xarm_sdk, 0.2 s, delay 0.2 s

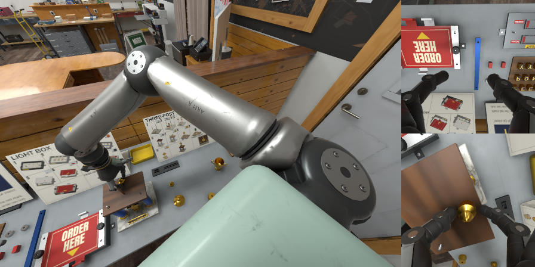R 524 74 197, -1 0 -100, 84 -55 -1, 30, tips 0 -25 145, 23 101 130, 0 23 147, -23 103 129. L 514 499 262, 0 0 -100, 33 94 0, 55, tips 0 37 145, 23 -102 129, 0 -36 147, -23 -103 129. Base. Camera 117 -46 784, 51 -42 -75, -63 -77 0
right.set_servo_cartesian([523.8, 74.2, 196.9, -179.6, 0.0, 56.9])
right.set_gripper_position(203)
right.move_thumb(0.0, -25.1, 145.1)
right.move_index(23.0, 101.1, 130.3)
right.move_middle(0.0, 22.7, 146.7)
right.move_ring(-23.0, 102.9, 128.9)
left.set_servo_cartesian([513.6, 499.4, 262.0, -179.8, -0.2, 160.5])
left.set_gripper_position(373)
left.move_thumb(0.0, 37.3, 144.5)
left.move_index(23.0, -102.1, 129.3)
left.move_middle(0.0, -35.8, 146.7)
left.move_ring(-23.0, -103.0, 128.6)
base.move(0.0, 0.0, 0.0)

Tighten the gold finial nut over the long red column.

right.set_servo_cartesian([523.7, 74.4, 197.0, -179.6, 0.1, 56.8])
right.set_gripper_position(52)
right.move_thumb(0.0, -15.4, 143.0)
right.move_index(23.0, 99.9, 131.0)
right.move_middle(0.0, 10.1, 143.6)
right.move_ring(-23.0, 100.4, 131.0)
left.set_servo_cartesian([513.4, 499.6, 262.0, -179.8, -0.2, 160.5])
left.set_gripper_position(376)
left.move_thumb(0.0, 37.7, 144.5)
left.move_index(23.0, -101.4, 129.8)
left.move_middle(0.0, -36.3, 146.7)
left.move_ring(-23.0, -102.4, 128.9)
